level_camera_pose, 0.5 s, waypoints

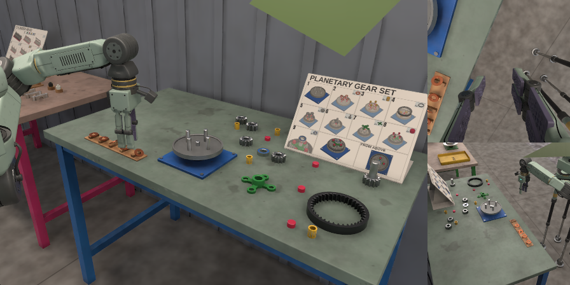R -230 430 908, 0 100 -1, -19 -1 -98, 42. Base. Camera 600, 0 44 90, 100 -1 0
R442608477500600499481499402042 B500500500

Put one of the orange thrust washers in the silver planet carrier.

R432616508500600500536501407042
